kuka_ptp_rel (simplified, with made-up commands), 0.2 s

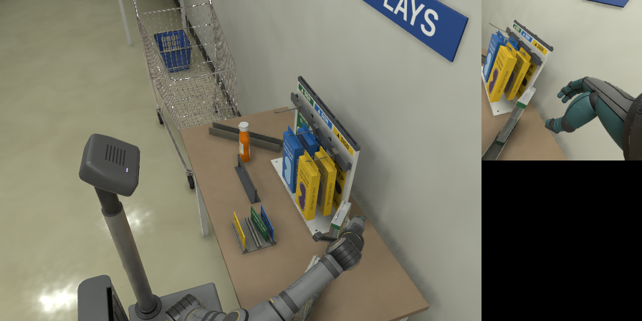R joints 64 51 100 71 -24 56 -16, 567 27 376, 16 41 -90, 80 48 36, 45, tips 13 11 104, 20 69 105, 5 68 105. Torso joints 576. Base. Camera 75 -589 1344, 20 71 -68, 96 -29 -3

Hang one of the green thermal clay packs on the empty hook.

PTP_REL {A1 -1.98, A2 1.42, A3 0.76, A4 -2.72, A5 -0.41, A6 6.04, A7 -7.35}
GRIP(45.6)
